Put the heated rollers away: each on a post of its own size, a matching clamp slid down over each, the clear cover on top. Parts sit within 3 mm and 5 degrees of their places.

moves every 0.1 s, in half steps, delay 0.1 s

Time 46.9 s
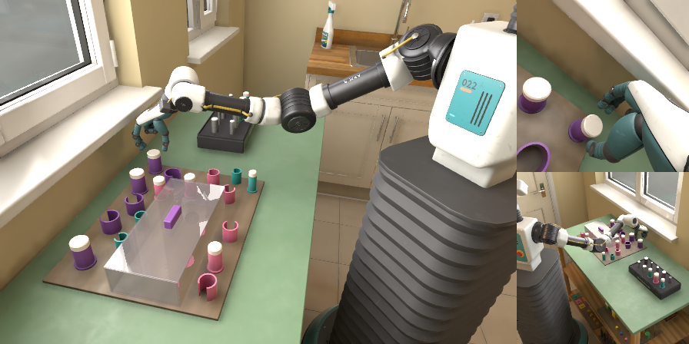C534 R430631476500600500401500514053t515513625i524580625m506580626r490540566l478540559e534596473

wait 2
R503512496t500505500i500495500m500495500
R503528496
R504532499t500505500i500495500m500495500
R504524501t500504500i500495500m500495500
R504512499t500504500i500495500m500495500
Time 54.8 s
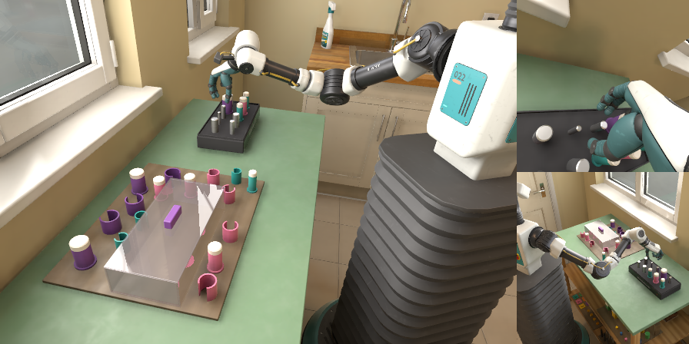C534 R474618538499600500426499567045t515517625i524577625m506577626r490541565l478540558e569599520

R487514384500480498500
R487514382500480500500l501499501
R489514385500482500500
R489514383500482500500
R487512384500482500500
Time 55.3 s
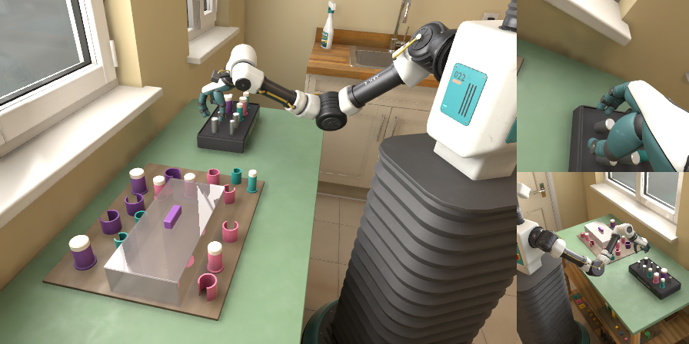C534 R470622508500600500416500554045t515517625i524577625m506577626r490540566l479539560e563610498

R487512384500482500500
R487514384500480500500
R489514383500480500500
R489514383500482500500
R489514383500482500500
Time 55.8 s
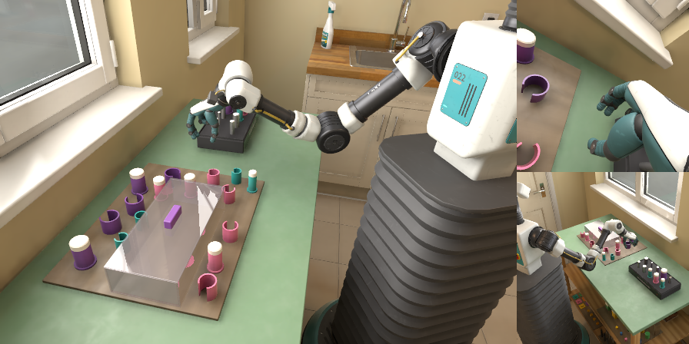C534 R466626479500600500408500539045t515517625i524577625m506577626r490540566l479539560e560614473

R487512384500482500500
R489512387500482500500
R491512397500484500500
R492510412500486502500
R494504436498490502500
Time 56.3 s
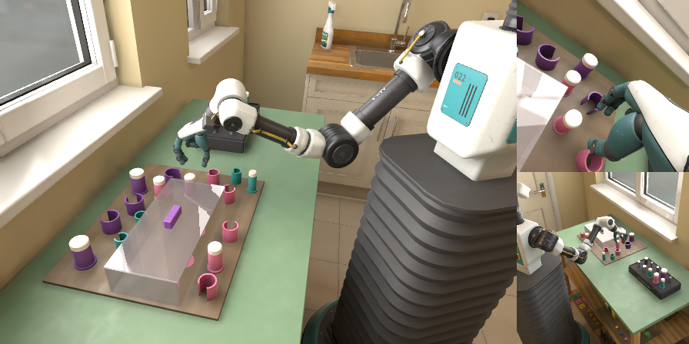C534 R463630452500600501403500525045t515517625i524577625m506577626r490540566l479539560e560612453

R498502461498494500500
R501500482500496500500
hold
R502496498
hold
hold
